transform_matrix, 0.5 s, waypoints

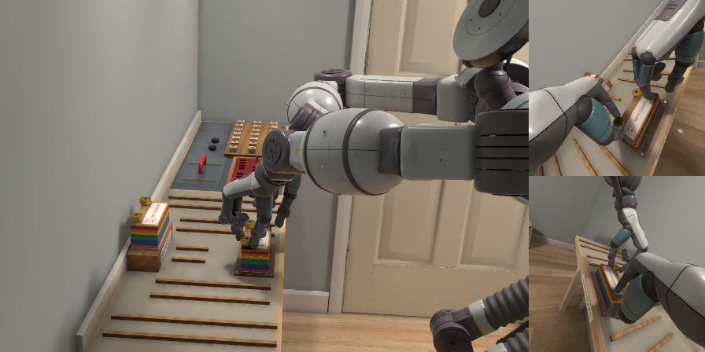R 643 118 68, 13 25 -96, 55 78 28, 16, tips 22 32 153, 23 84 155, 9 54 93. L 694 232 79, 0 -3 -100, -82 57 -2, 8, tips 21 -37 153, 25 -77 155, 8 -56 97. Base. Camera 616 1489 681, 3 -94 -35, -100 -5 4
right matrix: -0.822 0.554 0.128 0.643 0.568 0.785 0.250 0.118 0.038 0.278 -0.960 0.068; gripper: 0.016; thumb: 0.022 0.032 0.153; index: 0.023 0.084 0.155; middle: 0.009 0.054 0.093
left matrix: -0.570 -0.822 -0.004 0.694 -0.821 0.570 -0.034 0.232 0.030 -0.016 -0.999 0.079; gripper: 0.008; thumb: 0.021 -0.037 0.153; index: 0.025 -0.077 0.155; middle: 0.008 -0.056 0.097
base: 0.000 0.000 0.000

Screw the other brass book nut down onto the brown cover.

right matrix: -0.818 0.562 0.122 0.643 0.574 0.783 0.241 0.118 0.040 0.267 -0.963 0.064; gripper: 0.015; index: 0.023 0.082 0.154
left matrix: -0.569 -0.822 -0.012 0.695 -0.821 0.570 -0.039 0.232 0.039 -0.012 -0.999 0.078; gripper: 0.000; thumb: 0.012 -0.054 0.151; index: 0.033 -0.062 0.150; middle: 0.008 -0.056 0.096
